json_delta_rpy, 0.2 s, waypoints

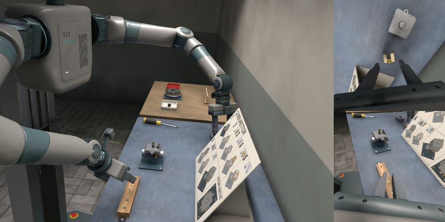R 421 -162 82, 22 67 -71, 95 -31 0, 17. L 688 294 71, 14 -15 -98, 73 69 0, 66. Base. Camera 743 -910 660, -25 90 -37, 96 29 6

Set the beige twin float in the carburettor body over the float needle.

{"right": {"position": {"x": -0.1, "y": 0.1, "z": 0.1}}, "left": {"position": {"x": 0.1, "y": -0.1, "z": -9.0}}}
